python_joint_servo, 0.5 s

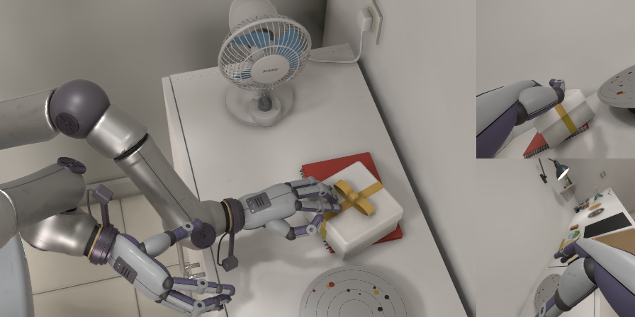R joints -37 15 132 79 -74 30, 460 -194 277, 93 14 -35, 12 -99 -7, 106, tips 16 -12 136, 28 115 137, 5 116 138, -18 116 134. L joints -33 66 85 49 -58 -39, 680 -54 67, 65 0 -76, -76 -9 -64, 3, tips 57 -96 81, 28 -115 137, 6 -116 138, -18 -116 134. Camera 365 -781 1362, 14 57 -81, 97 -26 -1
right.servo_j([-0.647, 0.263, 2.302, 1.381, -1.287, 0.531])
right.gripper.move(0.106)
right.move_thumb(0.016, -0.012, 0.136)
right.move_index(0.028, 0.115, 0.137)
right.move_middle(0.005, 0.116, 0.138)
right.move_ring(-0.018, 0.116, 0.134)
left.servo_j([-0.576, 1.148, 1.477, 0.851, -1.005, -0.681])
left.gripper.move(0.003)
left.move_thumb(0.057, -0.096, 0.081)
left.move_index(0.028, -0.115, 0.137)
left.move_middle(0.006, -0.116, 0.138)
left.move_ring(-0.018, -0.116, 0.134)

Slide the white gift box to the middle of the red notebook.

left.servo_j([-0.579, 1.175, 1.479, 0.841, -1.025, -0.657])
left.move_thumb(0.056, -0.096, 0.080)
